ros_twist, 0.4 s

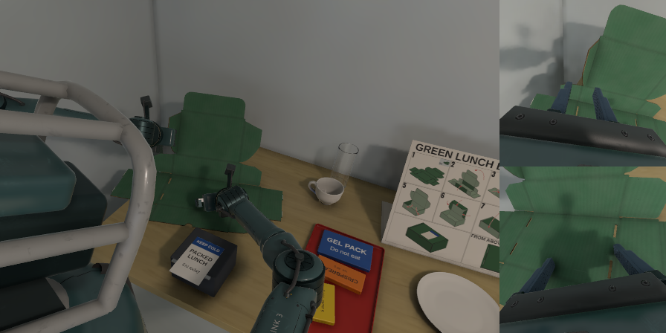R 614 175 18, 49 57 -66, 76 -65 0, 110. L 596 370 167, 72 39 -57, 48 -88 -1, 40. Base. Camera -14 -269 719, 71 39 -59, 54 -84 9

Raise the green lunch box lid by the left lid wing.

right_twist: {linear: {x: 0.000, y: 0.000, z: 0.000}, angular: {x: 0.00, y: 0.00, z: 0.00}}
right_gripper: {position: 0.110}
left_twist: {linear: {x: -0.050, y: 0.001, z: 0.028}, angular: {x: 0.00, y: 0.00, z: 0.00}}
left_gripper: {position: 0.040}
cmd_vel: {linear: {x: 0.000, y: 0.000}, angular: {z: 0.000}}
